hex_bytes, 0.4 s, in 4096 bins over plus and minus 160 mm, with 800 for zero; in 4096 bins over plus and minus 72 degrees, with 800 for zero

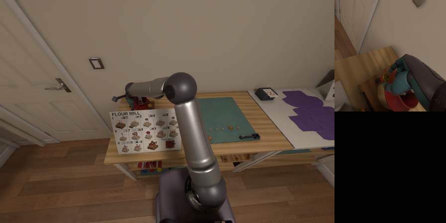R -264 591 564, 0 100 -1, -57 1 82, 18, tips 15 24 124, 15 70 126, 6 43 74, -10 41 65, -21 39 59. Base. Camera 758, 0 76 65, 100 0 0

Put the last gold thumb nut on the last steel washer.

5E95D858C7FE80081EBF77FE7E68008008198008008008008007F3801800800800800800800
